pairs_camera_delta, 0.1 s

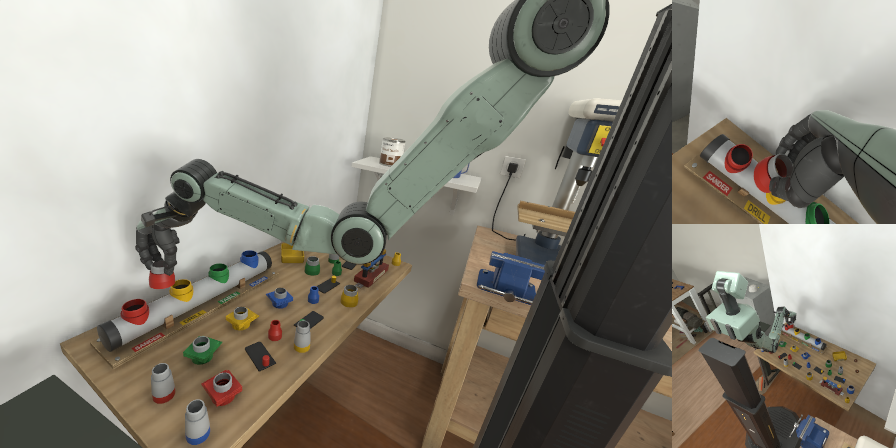R -416 97 757, -9 92 38, -86 -27 44, 32, tips 19 31 148, 31 83 150, 7 82 150, -14 51 68. Base. Camera 610, 10 -92 -38

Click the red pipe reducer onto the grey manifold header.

position x=-41 y=+12 z=-23 rotation rx=-0.1 ry=-0.3 rz=+0.3 grip=-15 thumb thumb_x=+4 thumb_y=+36 thumb_z=-13 index index_x=-3 index_y=-19 index_z=-6 middle middle_x=+0 middle_y=-20 middle_z=-8 ring ring_x=+0 ring_y=+0 ring_z=+0
